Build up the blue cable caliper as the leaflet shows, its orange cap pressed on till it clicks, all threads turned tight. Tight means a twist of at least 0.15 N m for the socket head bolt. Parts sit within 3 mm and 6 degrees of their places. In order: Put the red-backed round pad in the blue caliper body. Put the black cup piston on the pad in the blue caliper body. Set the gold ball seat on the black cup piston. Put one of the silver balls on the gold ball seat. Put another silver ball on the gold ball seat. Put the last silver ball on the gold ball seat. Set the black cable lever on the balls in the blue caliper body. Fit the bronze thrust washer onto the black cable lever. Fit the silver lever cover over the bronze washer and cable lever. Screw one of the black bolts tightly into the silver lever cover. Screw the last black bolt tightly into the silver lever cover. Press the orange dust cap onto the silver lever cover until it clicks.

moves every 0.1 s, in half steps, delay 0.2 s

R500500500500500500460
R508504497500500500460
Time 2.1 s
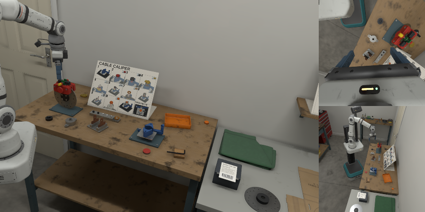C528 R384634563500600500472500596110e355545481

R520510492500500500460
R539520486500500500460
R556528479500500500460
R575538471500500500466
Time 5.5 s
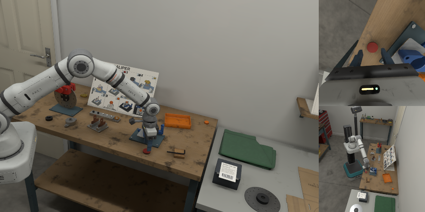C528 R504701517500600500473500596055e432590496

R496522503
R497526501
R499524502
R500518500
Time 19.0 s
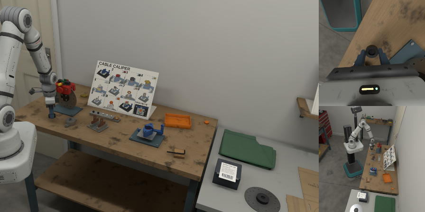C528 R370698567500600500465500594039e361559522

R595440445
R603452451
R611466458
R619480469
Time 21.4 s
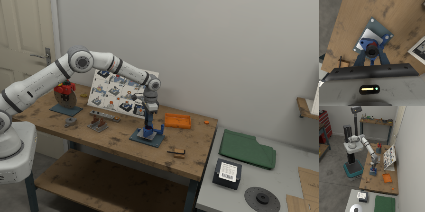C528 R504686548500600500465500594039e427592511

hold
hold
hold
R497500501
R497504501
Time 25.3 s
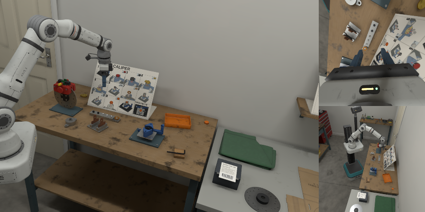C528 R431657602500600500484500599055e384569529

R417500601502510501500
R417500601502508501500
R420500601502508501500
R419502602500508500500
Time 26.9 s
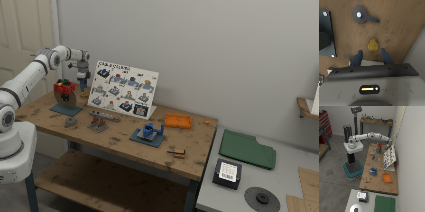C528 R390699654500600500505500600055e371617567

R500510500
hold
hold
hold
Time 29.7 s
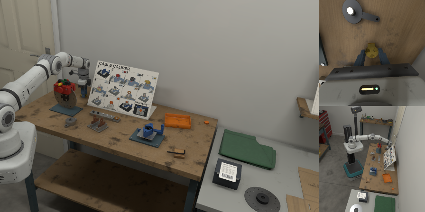C528 R390708655500600500507500600039e372622568

R501422498
R500396500500502500500
R499378497500502500500
R501372494500504500500
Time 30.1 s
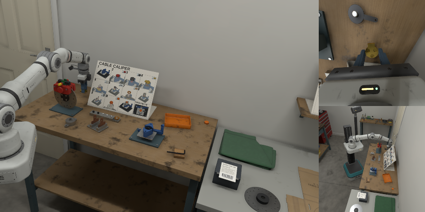C528 R391695655500600500508500600039e371615566

R507378486498504499500
R526402457498504499500
R543434425500504500500
R554464397500506500500
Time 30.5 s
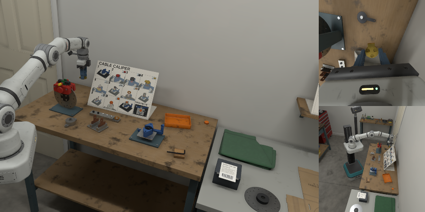C528 R392669653500600500510500599039e372602561

R561486389
R562498388499504502500
R562500388499506502500
R562498386498506499500
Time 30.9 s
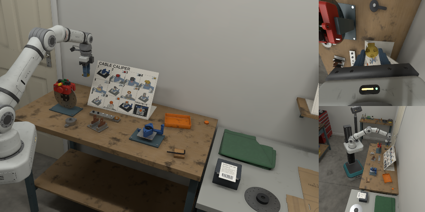C528 R403663631500600500514500599039e376579544

R562498388498506499500
R562498388498506499500
R562498388498506499500
R562498388500504500500
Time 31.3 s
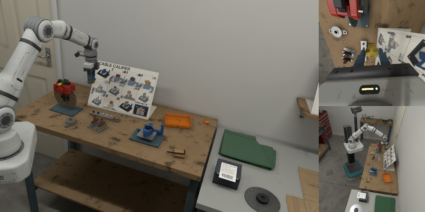C528 R416663607500600500518500598039e380567528

R562500388500504500500
R562498388498506499500
R563498389498506499500
R563500389498506499500
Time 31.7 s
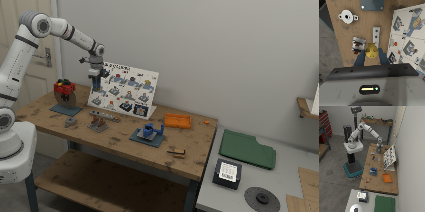C528 R429663583500600501522499598039e382560514

R567502390500506500500
R579508406500504500500
R594516425498504499500
R609530452498504499500
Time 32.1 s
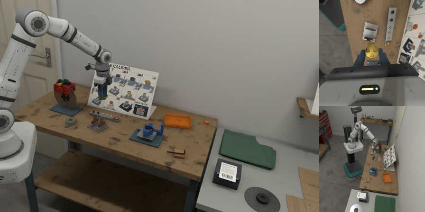C528 R443663560500600501526499597039e387557504

R617538477498504499500
R622542490498504499500
R623542495500504500500
R623542497501504498500
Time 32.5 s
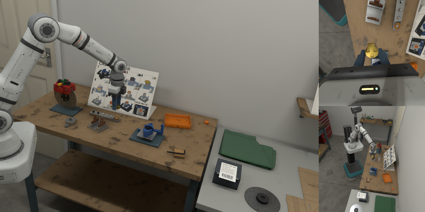C528 R466669550500600500528500596039e402566506

R618542497501504498500
R605540497
R589536498501502498500
R564534501
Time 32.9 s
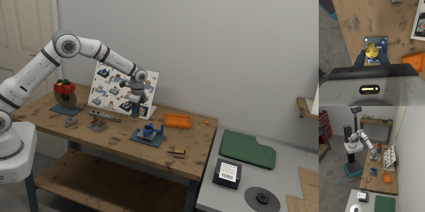C528 R491678549499600500531500595039e420582509

R540532500
R520528501
R506520501
hold
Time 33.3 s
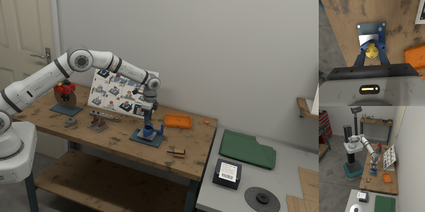C528 R503685548500600500532500595039e427592510

R499502502
hold
hold
hold
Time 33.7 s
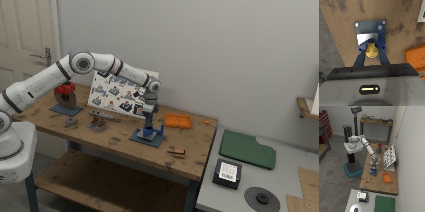C528 R504688549500600500532500595039e428592511

R498502499
R501506498
R501510498
R500510500
R498510499500502500500
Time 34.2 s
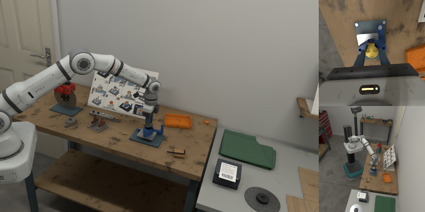C528 R504689549500600500532500595039e428593511

R498510499
R500510500
R500508500
R500506500
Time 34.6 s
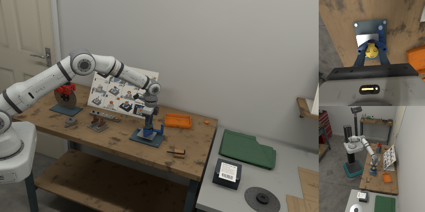C528 R504691548500600500533500595039e429594511

R498504499
R500502500500500500510
R500500500500500500507
hold
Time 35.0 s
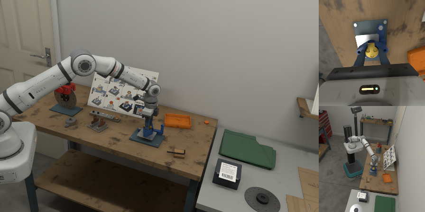C528 R504693549500600500533500595039e429595511

hold
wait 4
R494488504500500500472
R487476509
R469470522
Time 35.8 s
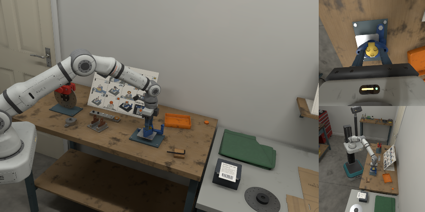C528 R504692549500600500533500595046e428594511

R448474536
R428480553
R412488563500498500500
R405494568
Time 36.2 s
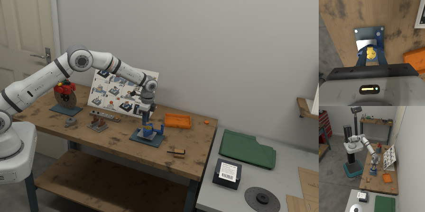C528 R496687554500600500533500595021e422587514

R405498568
R407502567
R407508567499498502500
R406518566
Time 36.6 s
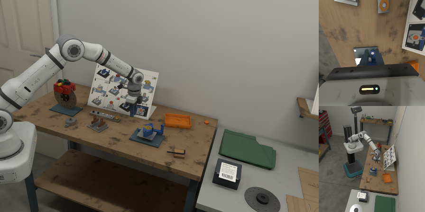C528 R476686569501600500532500595018e411581521

R409530564
R423536555
R437536544
R454534533
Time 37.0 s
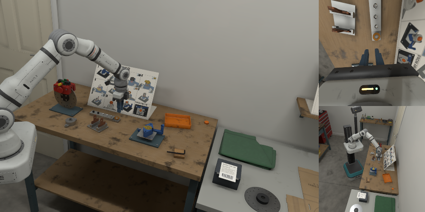C528 R457691583500600500531500595018e403580529

R469530522
R483524512
R494518504
R500510500
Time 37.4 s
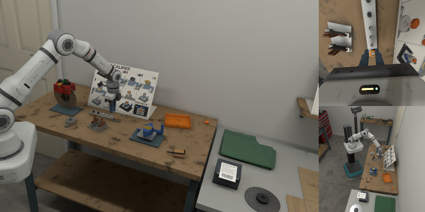C528 R448698589500600500531500595018e401583533

hold
hold
hold
hold
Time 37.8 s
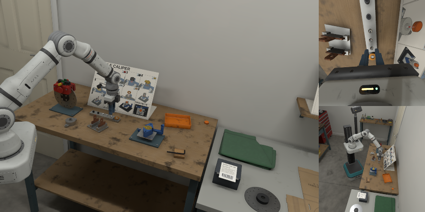C528 R448700589500600500531500595018e402584534

R498510499
R496522500
R497526501
R500522500
R501518498
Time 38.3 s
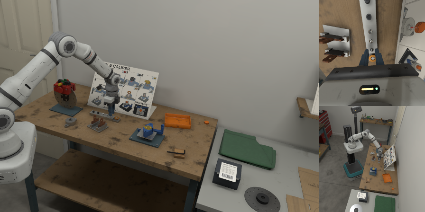C528 R447703589500600500531500595018e402585535

R500512500
hold
hold
hold
